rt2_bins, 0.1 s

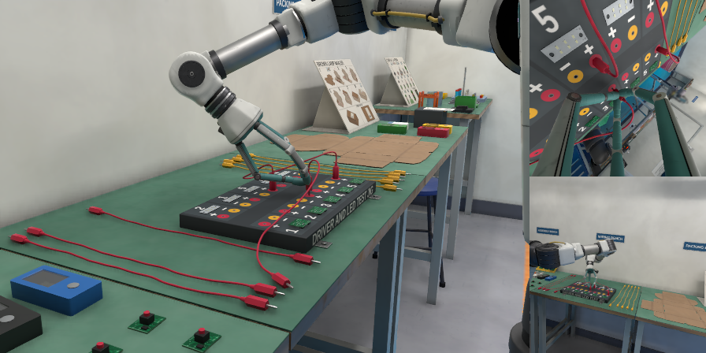R 439 -267 857, -64 -35 -68, -59 -35 73, 2, tips 0 -3 196, 9 3 198, -9 3 198. Base. Camera 96 605 1102, 43 -87 -25, -90 -44 1

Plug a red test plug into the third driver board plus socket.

0 128 128 128 128 128 128 255 128 128 128 128 128 128 128 128 128 128 128 128
